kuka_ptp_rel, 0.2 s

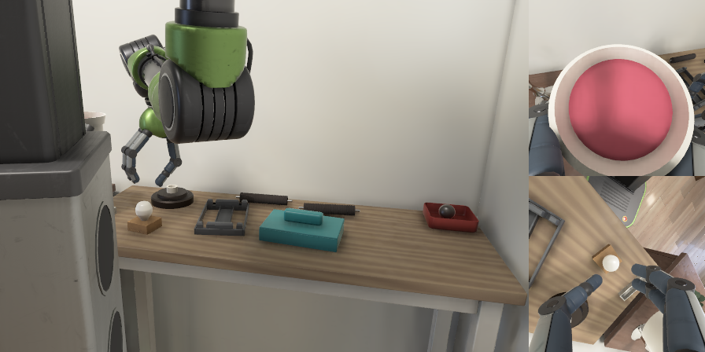R joints -16 -1 104 -20 -98 -104, 441 -107 113, -15 30 -94, -43 84 33, 40, tips 0 -29 145, 12 28 147, -12 28 146. L joints -5 -2 102 58 -91 43, 527 28 173, 55 -48 -69, -65 -76 1, 81, tips 0 50 145, 12 -46 147, -12 -50 146. Torso joints 799. Base. Camera -416 -183 369, 94 -19 -29, -19 -98 2

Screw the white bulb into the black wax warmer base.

R: PTP_REL {A1 -0.36, A2 0.19, A3 -1.33, A4 0.01, A5 0.90, A6 -0.15}
R: GRIP(40.5)
L: GRIP(66.4)
